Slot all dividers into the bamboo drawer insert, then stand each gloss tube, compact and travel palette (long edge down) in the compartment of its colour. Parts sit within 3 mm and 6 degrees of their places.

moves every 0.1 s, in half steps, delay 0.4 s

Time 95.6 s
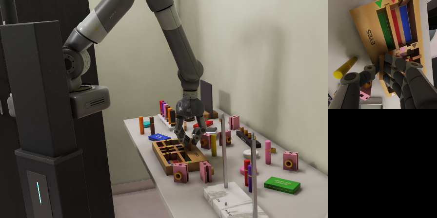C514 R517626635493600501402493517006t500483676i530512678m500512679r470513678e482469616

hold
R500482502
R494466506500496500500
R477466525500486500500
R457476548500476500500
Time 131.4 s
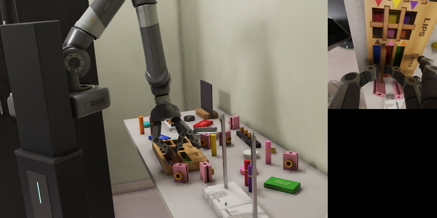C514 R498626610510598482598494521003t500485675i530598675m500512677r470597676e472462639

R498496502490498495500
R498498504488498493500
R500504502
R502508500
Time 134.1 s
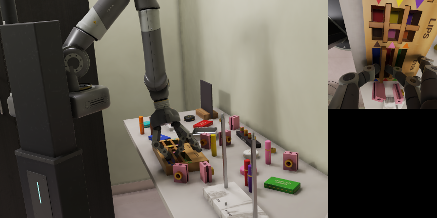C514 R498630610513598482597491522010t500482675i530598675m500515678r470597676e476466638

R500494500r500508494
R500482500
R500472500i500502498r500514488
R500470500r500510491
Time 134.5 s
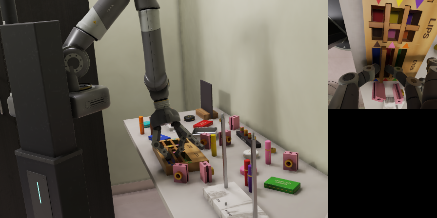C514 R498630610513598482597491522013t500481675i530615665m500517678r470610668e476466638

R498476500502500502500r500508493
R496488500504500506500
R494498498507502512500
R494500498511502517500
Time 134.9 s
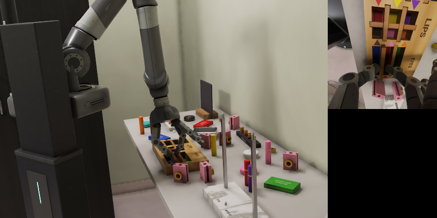C514 R498626610513598482597491522014t500480676i530624658m500517678r470617664e472463639

R492500496513502517500e509498452
R490500497515502517500e511502453
R490504499515502517500e515506455
R494512498511500513500e520514465
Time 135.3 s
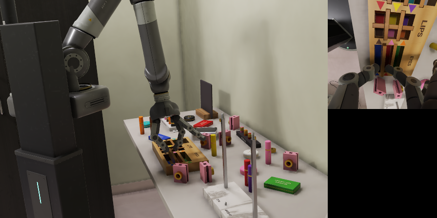C514 R497623611508599485598495522014t500480676i530624657m500517678r470623659e470460635

R496520498506500508500e523518475
R498526500e525522485
R498528500m500502501e525522491
R500526500e522520493
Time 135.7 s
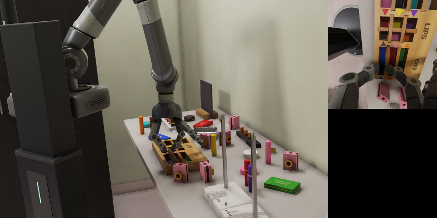C514 R495624610495600495598506521014t500480676i530624657m500517678r470623658e472460625

R500520500m500504502e516516495
Re508508496
R500506500500500500500m500506503
hold
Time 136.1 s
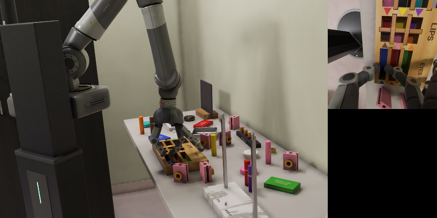C514 R495628610492600498597509521012t500480676i530624657m500515677r470623658e477464622

Rm500507503
R500498502t500492500m500515503
R498480506t500482500m500526503
R495464524498494500500t500476500m500537501
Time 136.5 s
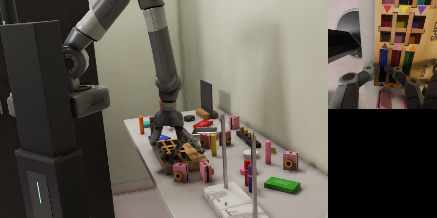C514 R495630610491600498597509521011t500480676i530624657m500515677r470623658e479465621

R487464559494486498500t500478500m500526499
R479474589492480496500m500510499e456474574
R476482603492476496500m500499499e456480572
R476486603492476496500e454486573
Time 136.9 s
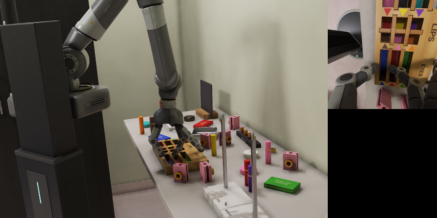C514 R494627611491600498597509521036t500471676i530624657m500531679r470623658e477464622

R476486603492476494500e452490573
R476486603492476494500e450492565
R476486599492476494500e453494557
R479488595494478494500e449498557
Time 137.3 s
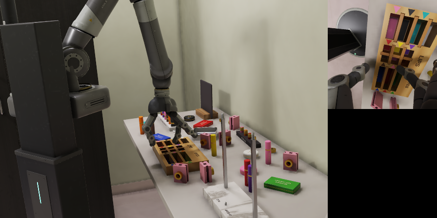C514 R490622631495600491593507536070t500454676i530624657m500547678r470623658e467458636

R478488599494478494500e445500559
R476488603494476494500e443502555
R474486603494476494500
R476486601494476492500
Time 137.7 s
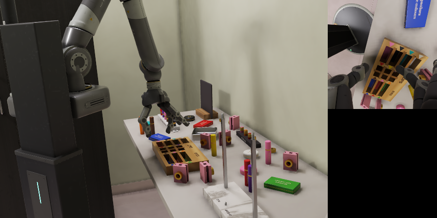C514 R485618653503599485585505553069t500453676i530624657m500546678r470623658e455456652

R476486601496476492500
R474486603496476492500
R476488603496474492500
R476488601496474492500
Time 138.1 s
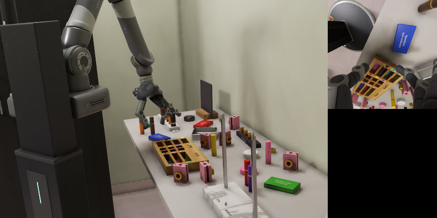C514 R480616673510598482576504565069t500453676i530624657m500546678r470623658e443457664

R476486601497476490500
R476486601499476490500
R474486603499474490500
R476488601499474490500
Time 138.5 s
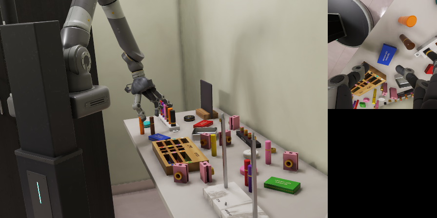C514 R475612699521596482560502580069t500453676i530624657m500546678r470623658e432459673

R476490601499476490500
R476496599499476490500
R479510595501476490500
R479526587500478492500
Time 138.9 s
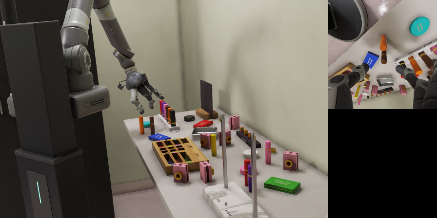C514 R469609722532594484544500590069t500453676i530624657m500546678r470623658e423463681

R484544571500482494500
R487560555502486494500
R492572538502490496500
R497574520502492498500
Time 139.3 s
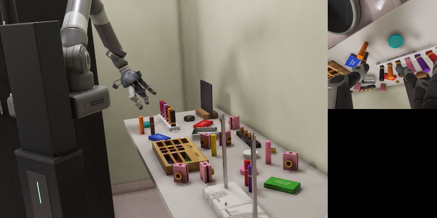C514 R464610744541591490527499596069t500453676i530624657m500546678r470623658e417470689

R500564508
R500546502
R500522500
R500506500
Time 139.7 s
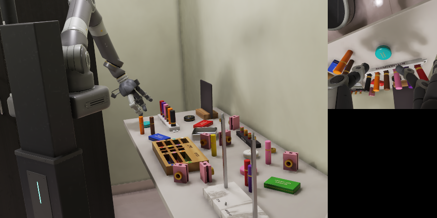C514 R462622755544589493518499598069t500453676i530624657m500546678r470623658e413483699

hold
hold
R498512496500500498500
R496526494
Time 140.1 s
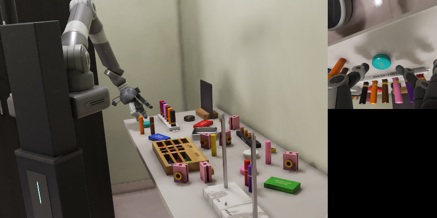C514 R462632756545589495516498599069t500453676i530624657m500546678r470623658e412491704

R496532496
R500528500
R502514500
R500504500
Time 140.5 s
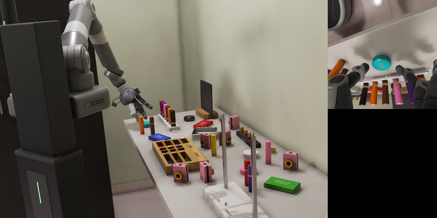C514 R462633756545589495516498599069t500453676i530624657m500546678r470623658e411491704

hold
Rt500504500m500496500
Rt500512500m500488500
Rm500488500
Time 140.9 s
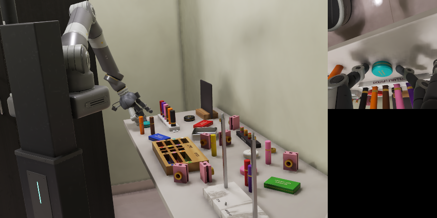C514 R461638755546589495516498599070t500453676i530624657m500546678r470623658e411495706

R500502500t500502500m500498500
Rt500506499i500497502m500493499r500499500
Rt500510498i500493506m500486497r500496503
Rt500514497i500493506m500480495r500492506
Ri500492506m500484496r500493506
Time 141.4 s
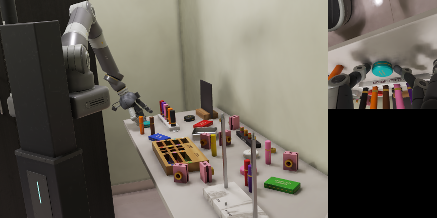C514 R461638755546589494516498599056t500459676i530624657m500538678r470623658e411496706

Rt500514497i500492506m500485496r500495504
Ri500492506r500497502
Ri500492505
Rt500510498i500495503m500488497
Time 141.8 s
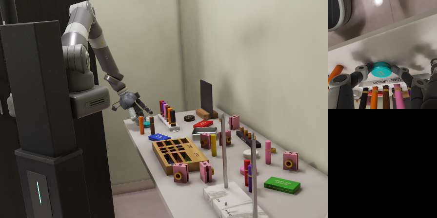C514 R461638755546589494516498599046t500462676i530619661m500532677r470615665e411496706

Rt500503499i500501499m500496499r500501499
Rt500499500i500506496m500501500r500502498
Rt500497500m500502500
Rt500496500m500503500r500501500
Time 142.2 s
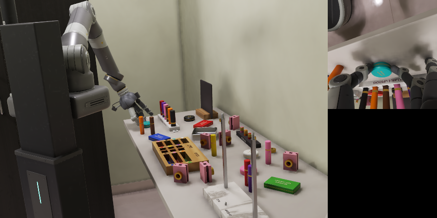C514 R461638755546589494516498599045t500463675i530610668m500532677r470609669e411496706

Rt500495500m500503500r500501500
Rt500488500i500506496m500511500r500506496
Rt500487500i500508494r500510492
Rt500487500i500509493m500508500r500510492
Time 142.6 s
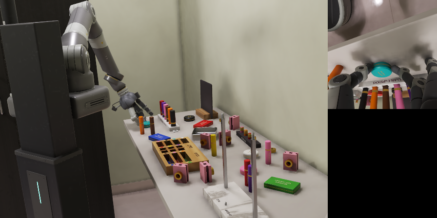C514 R461638755546589495516498599049t500462675i530612666m500534678r470610668e411496706

Rt500490500i500506495r500509492
R500498498t500493501r500505496
R500484500t500496501i500502498r500505496
R502468502502500500500t500503501
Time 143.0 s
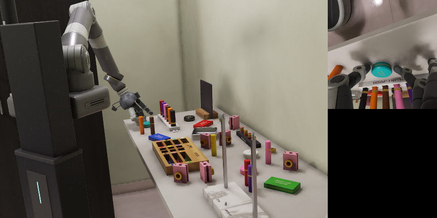C514 R461639755546589495516498599060t500457675i530616664m500540678r470614666e411496706

R502460500t500507500i500501499
R502464500
R500480500
hold
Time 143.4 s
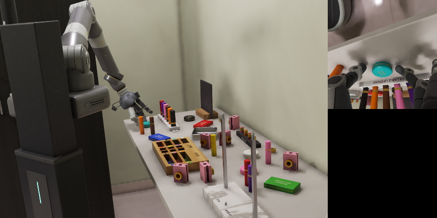C514 R461637755545589495516498599076t500445676i530623658m500545678r470621660e411494706

R500500500
Rt500501500
R500500500500498502500
R502502498500494502500
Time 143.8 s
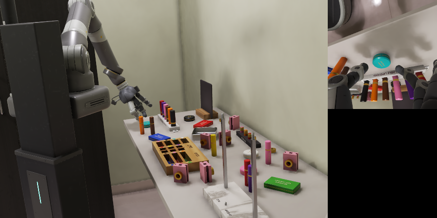C514 R461630755545589496516497599071t500451676i530624657m500545678r470624657e411489703

R506506496500490500500
R508506496500486500500
R506506498498488500500
R504504498500492500500
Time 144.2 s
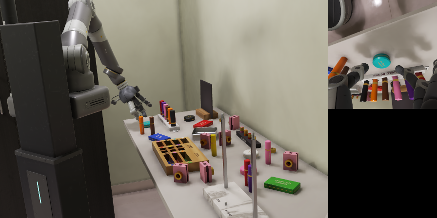C514 R461630755545589496515497599070t500452676i530624657m500545678r470624657e411489703

R502502500
R500498500500500500500
hold
hold
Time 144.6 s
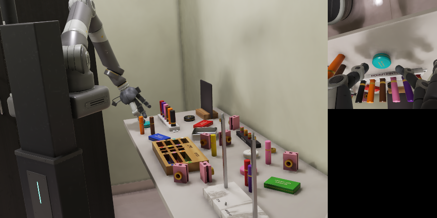C514 R463632755545589499506498600070t500452676i530624657m500545678r470624657e412489703

R500514498
R500528498
R500534498
R498528500
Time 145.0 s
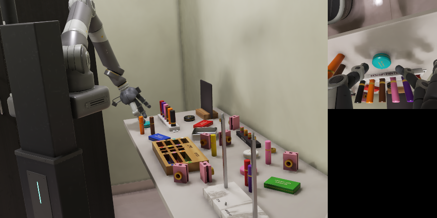C514 R463632755545589500505498600070t500452676i530624657m500545678r470624657e412488703

R498516498
hold
hold
Rt500504500m500496500
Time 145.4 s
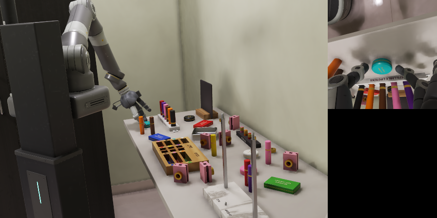C514 R463637755545589499505498600070t500452676i530624657m500545678r470625657e411492705

Rt500512500m500488500
R502502500
Rt500502500m500498500
Rt500506499i500496503m500493499r500497502
Rt500510498i500493506m500487497r500493506
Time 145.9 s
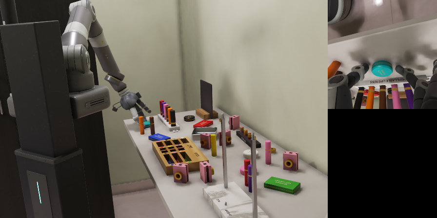C514 R462638754545589499505498600069t500453676i530624657m500545678r470625657e411494705

Rt500514498i500493506m500482496r500493506
Ri500492506r500492506
Rt500514497i500492506m500484496r500492506
R500502502i500492506m500483496r500492506
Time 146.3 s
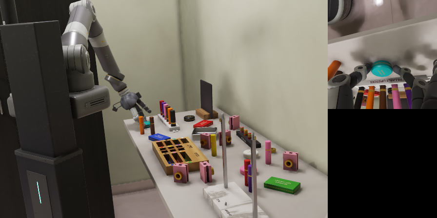C514 R463638754545589499505498600055t500459676i530624658m500537678r470624658e411494705

Ri500492505r500492505
R500498502i500492505r500492505
R500480500i500492505r500492505
R500454498i500492505r500492505
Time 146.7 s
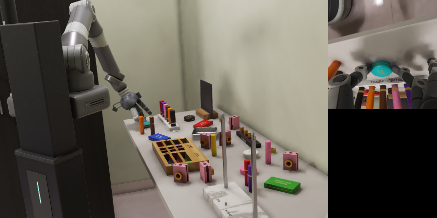C514 R463638754545589499505498600050t500461676i530616664m500534677r470616664e411494705

R502424494500498502500i500492504r500493504
R507404486500498506500
R516398473501500512500
R520402457501498520500t500512498i500496501r500498500
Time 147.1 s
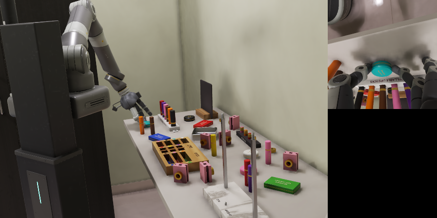C514 R463637754545589499505498600050t500461675i530605671m500534678r470605671e411492705

R529420440498496528500e575420416
R538442428498496534500i500498501r500498501e573438420
R541466422498496538500r500497501e572458430
R541486418498496538500e573474442
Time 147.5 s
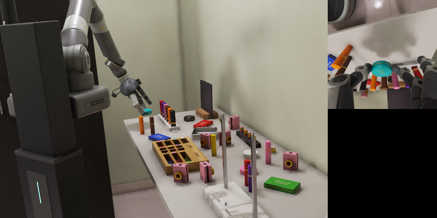C514 R463620752542591501504498600050t500461675i530598675m500534678r470599675e416476694

R541500418498496538500e573490456
R543510420498496540500e570504468
R541516420498496540500e576514474
R541516422498494540500e586522473
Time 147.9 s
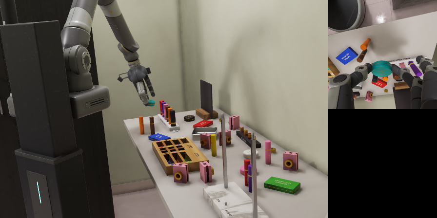C514 R471604736518598502501498600050t500461676i530595676m500534678r470597676e432461676

R541516420498494540500
R541518420498496540500
R541518420496496538500
R541516420496494538500
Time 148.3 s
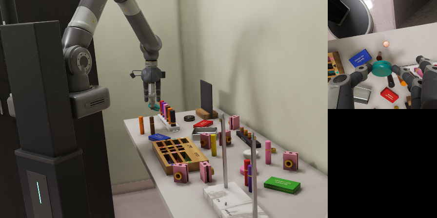C514 R478605720493600501498499600050t500462676i530595676m500534678r470594676e447461668

R541518420496494538500
R541518422494494538500
R539518422494494538500
R539518422494494538500
